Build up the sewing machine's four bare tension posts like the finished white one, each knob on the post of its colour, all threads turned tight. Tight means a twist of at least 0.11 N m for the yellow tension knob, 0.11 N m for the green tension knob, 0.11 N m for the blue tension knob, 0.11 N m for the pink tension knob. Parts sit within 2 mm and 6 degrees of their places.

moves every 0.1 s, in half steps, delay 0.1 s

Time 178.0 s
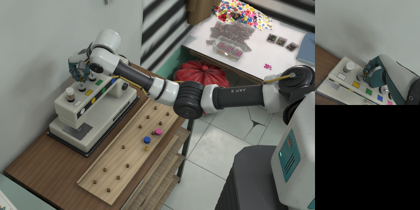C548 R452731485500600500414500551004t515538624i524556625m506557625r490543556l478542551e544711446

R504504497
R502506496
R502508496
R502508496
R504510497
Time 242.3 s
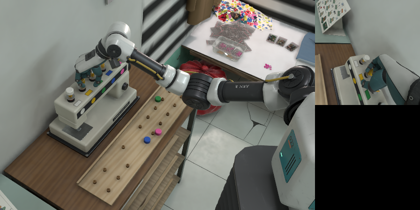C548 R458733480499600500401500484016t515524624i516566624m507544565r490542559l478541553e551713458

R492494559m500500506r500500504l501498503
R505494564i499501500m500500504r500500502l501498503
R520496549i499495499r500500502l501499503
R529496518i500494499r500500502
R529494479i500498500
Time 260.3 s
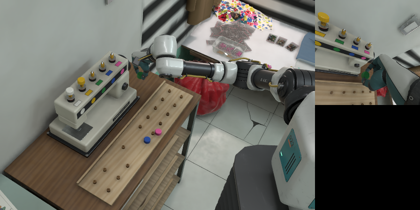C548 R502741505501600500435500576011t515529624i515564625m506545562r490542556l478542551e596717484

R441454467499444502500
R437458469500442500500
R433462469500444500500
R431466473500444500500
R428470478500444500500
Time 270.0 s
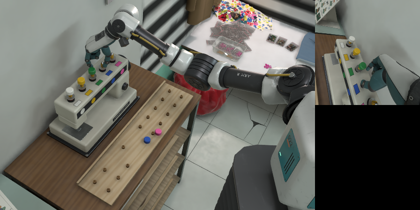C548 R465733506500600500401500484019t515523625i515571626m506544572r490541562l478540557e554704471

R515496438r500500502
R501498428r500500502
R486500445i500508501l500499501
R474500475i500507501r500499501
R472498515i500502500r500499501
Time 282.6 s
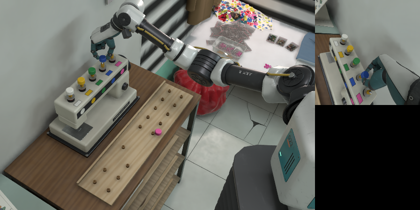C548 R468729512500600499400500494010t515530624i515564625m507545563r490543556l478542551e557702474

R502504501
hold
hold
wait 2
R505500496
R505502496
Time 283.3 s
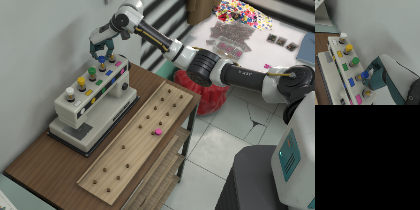C548 R467730512500600500400500494010t515530624i515564625m507545563r490543556l478542551e555702473

R504502497
R504500497
hold
R504500497
R503500499
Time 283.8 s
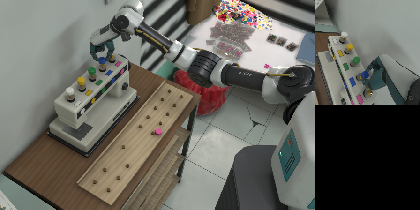C548 R467731512500600500400500494010t515530624i515565625m507545563r490543556l478542551e556703473

R503502499
hold
R502500496
R501496498
hold
hold
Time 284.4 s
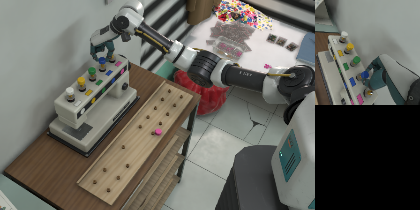C548 R467732512500600500400500494010t515529624i515564625m507545563r490543556l478542551e556703473

hold
R504496497
hold
R504498497t501510498i502491498
R508498497503500499500t500501500i500499500
R513498496t500498500i500502500
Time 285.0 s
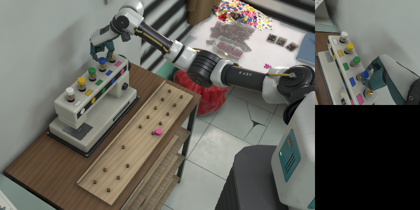C548 R467732512500600500400500494011t515529624i515565625m507545563r490543556l478542551e556703473

R518500496t500496500i500503500
R521500502t500494500i500503499
R522498514
R526496520
R534496518i501494499
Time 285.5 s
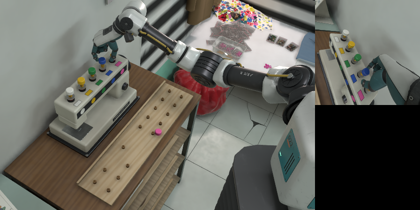C548 R471732514500600501400500494022t515524624i514577626m507545563r490543556l478542551e560704476

R539496502i501491499
R536496483i502489499
R523496465i502487499
R504498453i502490499
R485498456
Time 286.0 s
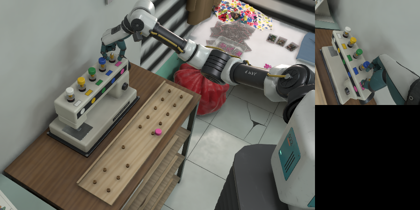C548 R477732512500600501400500495016t515523624i515563624m507545563r490543556l478542551e569708480

R470500475i501502501
R466500496i500504501
R471500516i499507501
R482500529i498511502
R500498543502502501500i497515503
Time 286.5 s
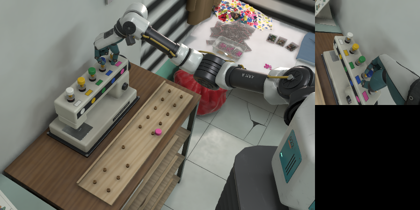C548 R471732509500600500400500493014t515523624i518559623m507545563r490543556l478542551e562707475

R518500543i498511502
R534500529i498501500
R541494503i499497499
R537492481i499494499
R523494465i501492499
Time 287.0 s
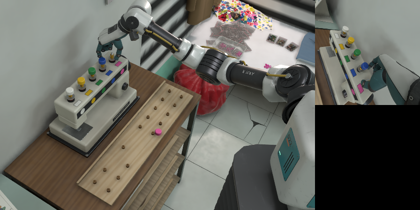C548 R475733516500600501400500495024t515523624i513579626m507545563r490543556l478542551e564705479

R504494453i502489499
R486496450i501494499
R468500465
R463502492i500505502
R467502516i499508502
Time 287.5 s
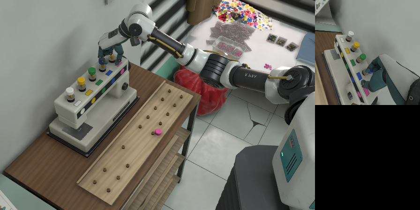C548 R474732508500600501400500495016t515523624i516562623m507545563r490543556l478542551e566709478

R482500534i499509502
R501498541i498510502
R521496538
R535494520i499499500
R540494501i499496499
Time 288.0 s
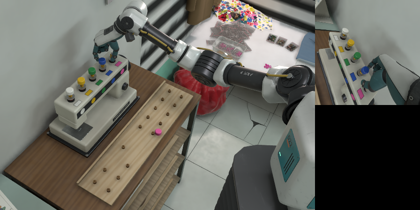C548 R471733515500600500400500494023t515523624i514577626m507545563r490543556l478542551e560704476

R535494480i500493499
R523494465i502490499
R504496453i502487499
R486498450i502492499
R469500468i500501500
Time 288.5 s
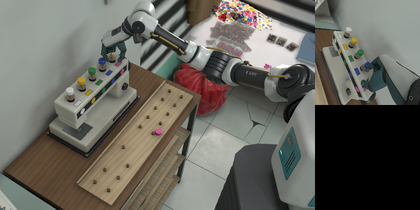C548 R477733512500600501400500496016t515523624i515564624m507545563r490543556l478542551e569708480

R463500492i500505501
R468502515i499507501
R482500531i499510502
R502500544i498513502
R519498541i498507501
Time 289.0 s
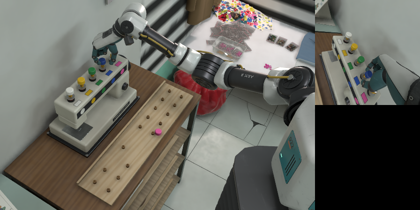C548 R470733510500600500400500494020t515523624i516571626m507545563r490543556l478542551e560706475

R534496525
R538494502i499496500
R532494478i500494499
R517496459i501491499
R503496438i502488499
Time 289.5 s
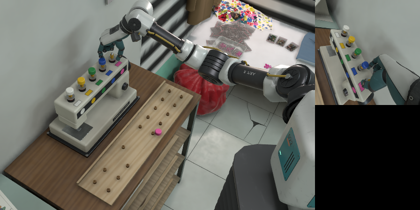C548 R476733516500600502400500496024t515523624i513579626m507545563r490543556l478542551e566706479

R489496426i502490499
R476498447
R471500491i500503501m500499502r500499502l500499501
R476500533i500503501m500499506r500498504l500498504
R487500554i500503501r500496505l501498506
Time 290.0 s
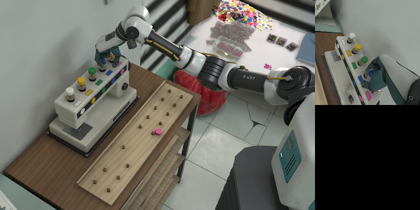C548 R471733508500600500400500494018t515523624i515568625m507544565r490542557l478541552e563708475

R503496563i500502500m499500506r500498506l500500504
R518494557i499499499m499500505l500500503
R530494534i499495499r500501503l500500502
R530494500m500500502r500500502
R527496466i500499500m500500502r500500502
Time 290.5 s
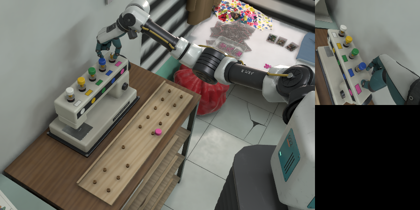C548 R474734518500600500400500494019t515523624i515571625m506543572r490540563l478540557e561703477

R516496443m500500502r500500502l501500501
R504496432
R487498430
R474502455i500509502l500499501
R471500496
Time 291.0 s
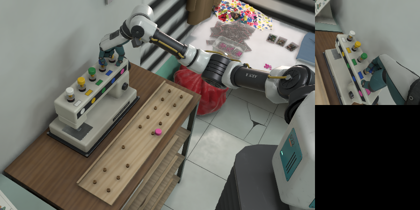C548 R475733507500600501400500495018t515523624i515569625m506543574r490540566l479540558e568710478

R477498531i500501500
R482496543
R482496527
R481496510t500504499i499495499
R485498499t500509498i500490498m500500499r500500499l500500499
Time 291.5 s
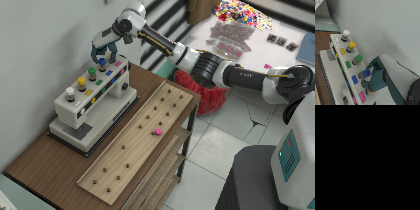C548 R469734512500600500400500494020t515523624i516572625m506543574r490540566l479539559e559705474

R493496496t501515497i501486497m500500497r500500497l501500497
Rt501515496i502486496m500500497
Rt501510498i501492498m500500497r500500497l501501497
Rt501511497i501491498m500500497r500500497l501501498
Rt501513496i501490497m500500497l500500498
Rt501515496i501488497m500500497r500500497l500500498
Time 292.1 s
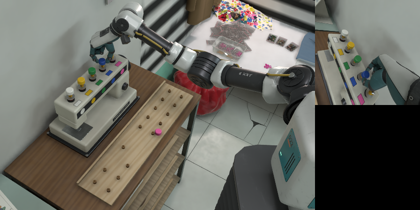C548 R467734512500600500400500495010t515529624i516564624m506543570r490540562l479540555e556704473

Rt502516496i502488497m500500497l500500498
Rm500500497r500501497l500501498
Rm500500497l500501498
Rr499501498
Rt502518494i502485495m500501498l500501499
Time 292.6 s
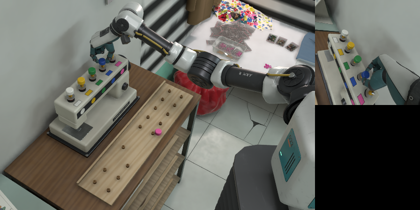C548 R467734512500600501400500495009t515530624i516564625m506543565r491541558l479540552e556704473

R500496496500508500500t503528489i504476490r499501499
R500496496500516500500t503530488i504474489
R500496496500528500500t504531487i504473488m500501500r500501499
R501496494500538500500r500501499
R503494495500544500500t505532487
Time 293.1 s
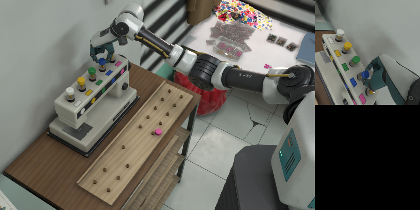C548 R467734512500600500400500507009t514530624i516562624m506545563r490542557l478541551e557705472

R501494498502546501500i505474489r500501499
R503494499502546501500
R503494499502546501500t511531487
R504494500500546500500
R503494499500546500500t514532487
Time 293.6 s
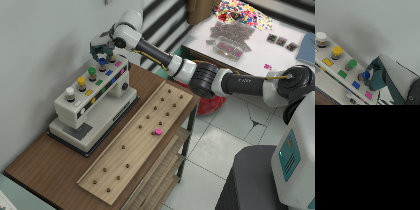C548 R467734512500600500411500545008t508530623i516562624m506545563r490543556l478541551e557712467

R504494500500536500500
R503494499502526501500
R504494500503518499500
R504494500501516498500
R504494500500516500500t515532486i504475489
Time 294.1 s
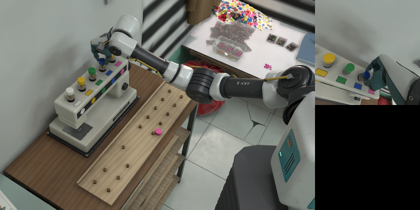C548 R467734512500600501422499563008t509530623i516562624m506545563r490543556l478541551e555713464

R504494500500516500500
R504494500500516500500
R501494498500516500500
R501494498500516500500t515532486i500474488
R502494496501516498500
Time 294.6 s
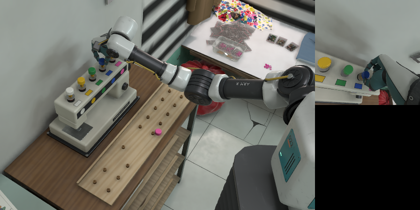C548 R467734512500600500430499572008t510531623i520562624m506545563r490543556l478541551e554713462

R502494496501516498500t517532486i500474488
R502494496500518500500
R501494498500526500500
R503494499500536500500t518533486i502475489
R504496497500492500500
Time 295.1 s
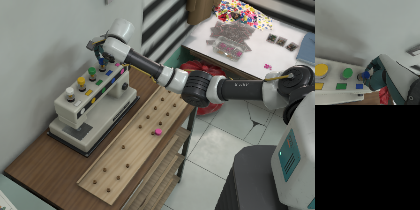C548 R467734512500600501443500582009t511530624i518562624m506545563r490543556l478541551e551712459

Rt518533485i504476490
hold
hold
Rt511533485i504476490
Rt506519494i501486496
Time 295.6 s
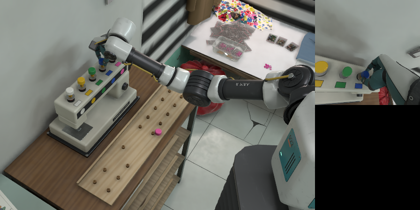C548 R468734512500600501437499578009t517530624i516563625m506545563r490543556l478541551e552712460

Rt500502500i500498500
R500496496t500498500i500502500
Rt501496500i500503500
Ri500504500
Rt501498500
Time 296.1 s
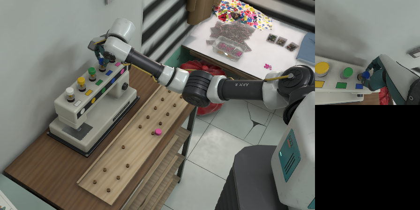C548 R467734512500600501437499578014t516526624i515566625m506545563r490543556l478541551e552712460

Rt500497500i500501500m500499502r500499502l500499502
Rt499498500m500499505r500498504
R504488497t499499500i500501500m500500506r500499503l500498505
R505476496t499500500m500499504r500499506
R514462491m500500502r500499505
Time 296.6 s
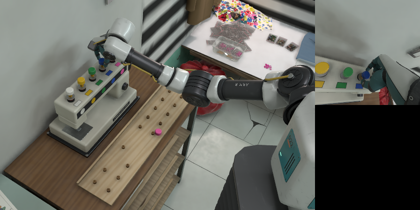C548 R467733512500600500438500578018t516524624i515568625m506544568r490541559l478540555e552712460

R533456479m500500502r500500504l501500502
R559466465500498500500t500503500i500499500m500500505r500500503l501500503
R583482449498496499500t500507499i501494499m500500503r500500501l501500501
R599504439498492499500t500502500i500499500m500500503r500499502l500500502
R603520436498492499500t499498500i499501500m500500502
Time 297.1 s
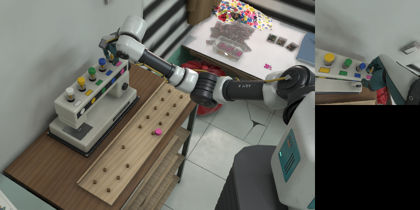C548 R479727505499600501436499577012t516528624i516566625m506544573r490541565l479539558e559717464

R600536437498492499500i499503501r500500501
R596546437499492497500
R591556439499490497500
R586564443498490499500
R582574446498492499500
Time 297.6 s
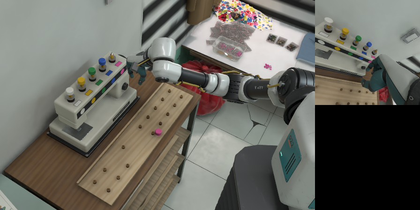C548 R502737491500600501431499572017t515525624i515569626m507543574r490540566l478539559e588725475

R575580451498492499500
R564590455498492499500
R555598459498492499500
R545604465500492500500
R537610472500492500500
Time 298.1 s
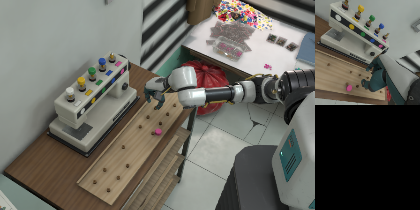C548 R518758481500600500426500568017t515524624i515569626m507543574r490540566l478539559e613727477

R528608481500492500500
R518598487500494500500
R511580492500496500500
R505562494
R502542496
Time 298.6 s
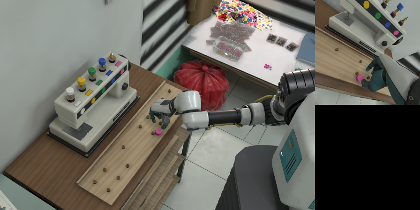C548 R524782477500600500423500564017t515524624i515569626m507543574r490540566l478539559e623737462

R499526497
R498512499
hold
hold
R499498497
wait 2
R500500500
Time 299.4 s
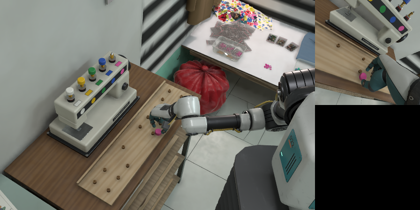C548 R524787477500600500423500564017t515524624i515569626m507543574r490540566l478539559e624739458

R501502503
R503508504
R502512501
R501516498
R499516497
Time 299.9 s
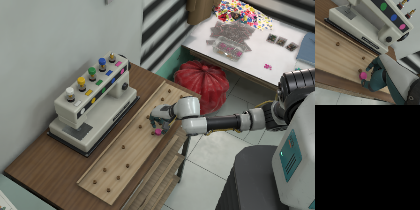C548 R524789478500600500423500564017t515524624i515569626m507543574r490540566l478539559e624739458

R498512499
R498508499t500505500i500494500
R498502499
R499502497t500505500i500494500
Rt500501500i500496499
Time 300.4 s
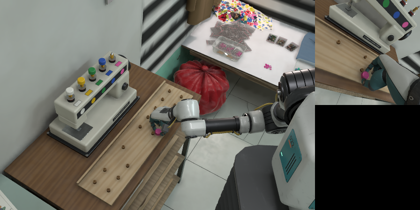C548 R524792478500600500423500564012t515527624i515565626m507544574r490540566l478539559e623740456

R501502498t501508498i502490497m500500498r500500498l501500499
Rt501514496i502484495m500500497r500500497l501500497
Rt502518495i503483494
Ri503483494m500500497r500500497
Rm500500497r500500497l501500498
Rm500500497l501501498
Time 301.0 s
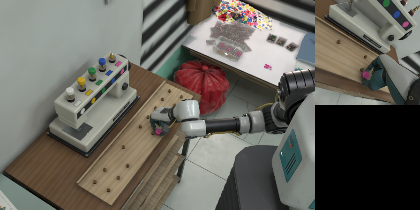C548 R524792478500600500423500564010t515528624i516563625m507544571r490540563l479539557e624740456

R498494499m500500497r500500497l501501498
R497482496m500500497l500500498
R494466499m500500497r500500497l500500498
R488448505
R477432517500494500500t502518495i502484495m500500497r500501498l500501498
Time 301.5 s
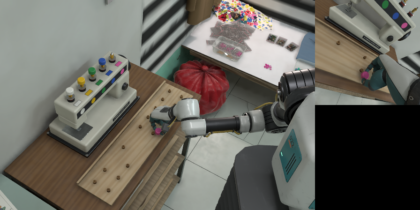C548 R524789478500600500423500564010t515528624i516563625m507544566r490540559l479540553e623739458

R462420530500478500500
R448416543500464500500
R440416554501456498500m500501498r499501499l500501499
R435414559500454500500
R435412559500452500500
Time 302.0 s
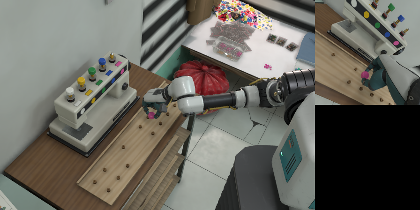C548 R515773486500600500412500548010t515529624i516563625m507544563r490541557l479541552e617726477

R439410556500452500500r500501499
R441408557500454500500
R443408558499460502500
R443410558499472502500
R442412560500484500500
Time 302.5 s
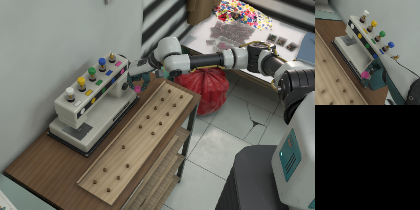C548 R499750502500600500400500509011t515529624i515564625m507545562r490542556l478542551e602703494

R438418562500492500500
R434426565
R433438564
R438450558
R445464548
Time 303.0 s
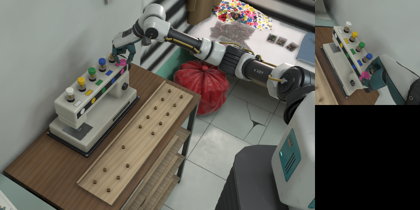C548 R485734517500600499400500504011t515529624i515564625m507545562r490542556l478542551e580707487

R458476537
R474486525
R488494514
R497500505
hold
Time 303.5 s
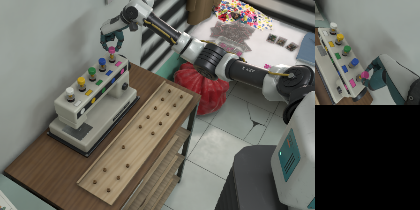C548 R475730525500600500400500504011t515529624i515564625m507545562r490542556l478542551e561700479

hold
hold
R502498496
R505500496
R505502496
R505502498
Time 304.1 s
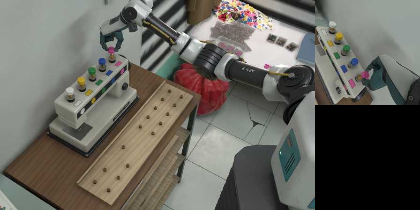C548 R475730525500600500400500504011t515529624i515564625m507545562r490542556l478542551e561700479

R504500497
R504500497
hold
R504500497
R502502496
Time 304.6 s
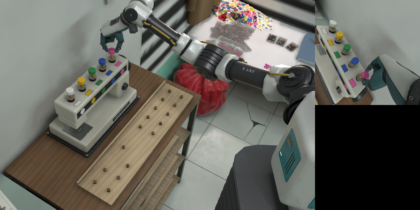C548 R475731526500600500400500504011t515529624i515564625m507545562r490542556l478542551e561701479

R502502496
R502500496
R502496496
hold
hold
hold
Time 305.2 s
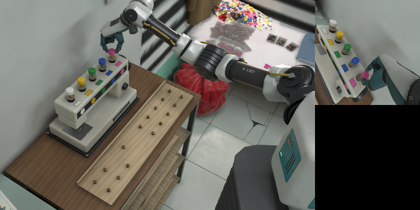C548 R475732525500600500400500504011t516529624i515563625m507545562r490542556l478542551e561701479

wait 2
R506496497t501513496i502487496r500501500
R511496497499500502500t500505499i500496499
R515496497t500499500i500501500r500499500
R522498498t500496500i500502500r500499500
R526498507t500493500i500503499
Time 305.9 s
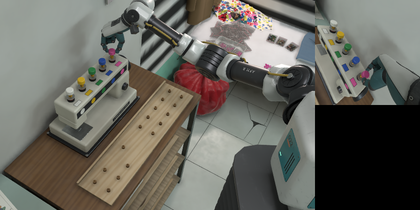C548 R476732525499600500400499504012t515529624i515568626m507545562r490542556l478542551e563702480

R529498518i501502499m500499505r500499504l500500503
R535498519t500497500m500499506l500499503
R539498507i501494499m500500506r500499507l501498506
R536496487i501490499m499500506l500499503
R527496469i502487498m499500506r500500504l500500503
